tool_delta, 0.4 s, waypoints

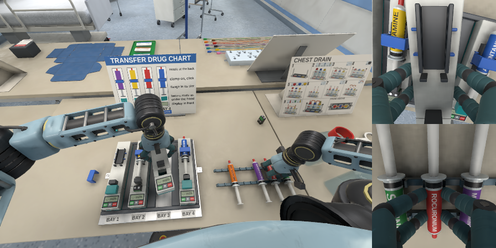R 346 583 201, 0 100 0, -100 0 -7, 14, tips 18 -15 129, 19 15 130, -19 15 130, -19 -15 129. L -98 474 236, -5 100 3, 96 4 27, 50, tips 19 33 130, 19 -33 131, -19 -33 131, -19 33 131. Base. Camera 611, 0 79 61, 100 0 0

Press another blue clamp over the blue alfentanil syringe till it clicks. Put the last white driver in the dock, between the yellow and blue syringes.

R500500500500500500486t500522489i500464475m500464476r500535477 L473506555499501524485t500483496i500529491m500530491r500471491 B500500500
